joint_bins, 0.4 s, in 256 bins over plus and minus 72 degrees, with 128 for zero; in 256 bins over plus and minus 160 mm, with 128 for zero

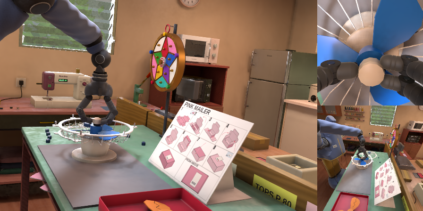R joints 130 28 -116 112 -71 30 166, 685 -95 1005, 0 0 -100, 99 10 0, 28, tips 0 -27 158, 15 22 158, -15 25 159. Torso joints 532. Base. Camera 639 -1498 1333, 20 97 -16, 98 -19 10

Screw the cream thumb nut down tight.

128 128 128 128 128 128 128 56 128 127 128 128 130 128 128 128 128 128 128 128 128
